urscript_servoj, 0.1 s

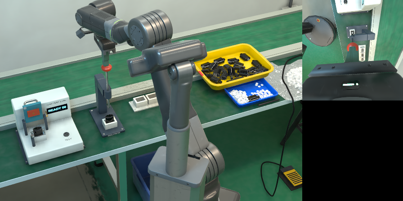R joints -60 41 59 0 80 -74, 408 482 334, 0 0 -100, 71 71 1, 0. Torso joints 478. Camera -978 -248 1430, 72 28 -63, 37 -93 1
servoj([-1.0548, 0.7075, 1.0318, -0.0021, 1.3952, -1.3001])
rq_move(255)
set_torso([0.478])

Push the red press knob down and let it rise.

servoj([-1.0536, 0.7261, 1.0638, -0.0018, 1.3442, -1.3012])
